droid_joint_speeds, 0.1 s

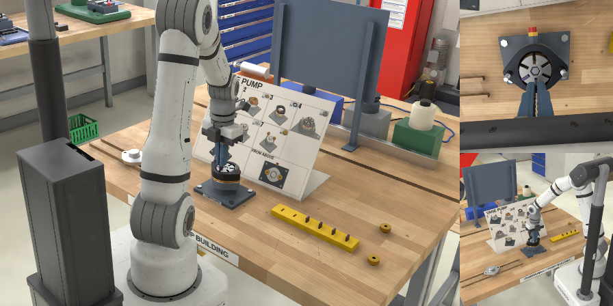R joints -29 13 123 0 43 23, 420 203 967, 1 0 -100, 11 -99 0, 3. Torso joints 481. Base. Camera -474 -720 1675, 63 62 -47, 72 -70 3

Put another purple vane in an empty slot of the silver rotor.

[0.00, 0.06, 0.02, 0.00, -0.08, 0.00, 1.00, 0.000, 0.000, 0.000, 0.00]
